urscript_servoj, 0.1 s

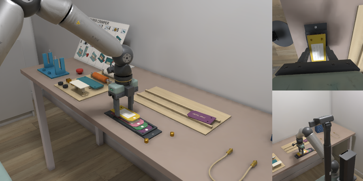R joints -20 39 -26 96 21 50 75, 586 6 837, 0 0 -100, 100 0 0, 57. Torso joints 438. Base. Camera 41 -652 1315, 62 67 -42, 73 -68 0
servoj([-0.3408, 0.6732, -0.4583, 1.6796, 0.3686, 0.8747, 1.3039])
rq_move(123)
set_torso([0.438])
set_base([0.000, 0.000, 0.0000])

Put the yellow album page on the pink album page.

servoj([-0.3398, 0.6758, -0.4569, 1.6808, 0.3699, 0.8714, 1.3028])
rq_move(130)
